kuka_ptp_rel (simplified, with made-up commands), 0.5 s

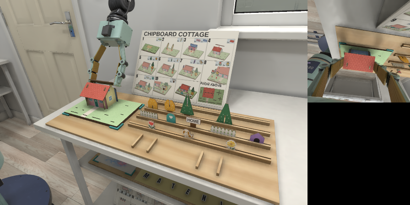R joints 35 43 107 -23 62 -18, 451 -432 107, -58 -2 -81, 2 -100 2, 118. Torso joints 18. Base. Camera -94 -961 382, 77 43 -47, 46 -89 -6

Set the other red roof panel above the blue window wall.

PTP_REL {A1 0.77, A2 0.50, A3 -0.32, A4 1.09, A5 0.27, A6 -0.68}
GRIP(108.7)
